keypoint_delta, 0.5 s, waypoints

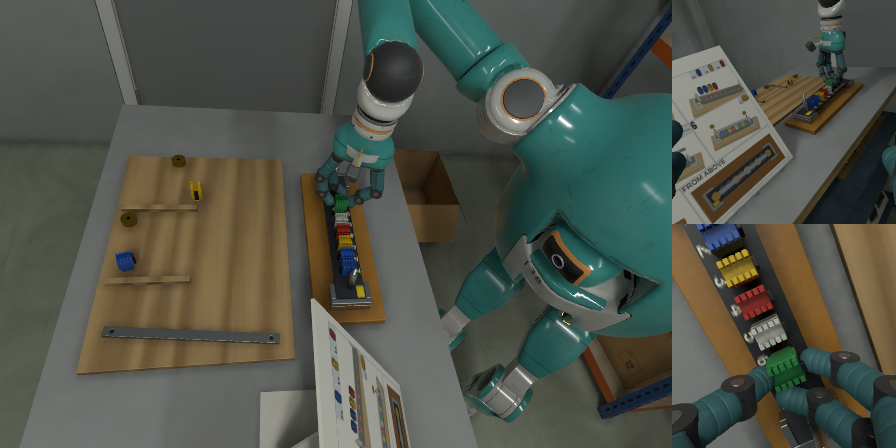R 90 511 468, -10 99 -2, -96 -10 24, 8, tips 0 -15 145, 12 19 147, -12 2 142. L 378 370 53, -77 20 60, 64 28 72, 126, tips 0 75 145, 12 -74 147, -12 -74 147. Base. Camera 1439, 12 78 62, 99 -15 0

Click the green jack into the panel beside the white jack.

R494508499505498502519502498t500513494i500478492m500499500 B500500500
